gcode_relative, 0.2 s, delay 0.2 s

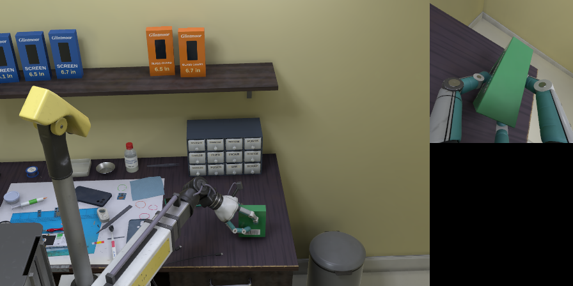R 479 481 73, 76 0 -64, 1 -100 0, 36, tips 0 -32 147, 19 13 144, -19 13 144. Camera 343 -998 1407, 1 83 -56, 100 -3 -2

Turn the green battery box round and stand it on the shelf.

G91 G1 X0.1 Y0.2 Z21.6 A0.0 B0.0 C0.0 S21.1
M100 (index) 1.0 -0.5 1.0
M100 (middle) -1.2 -0.1 1.1
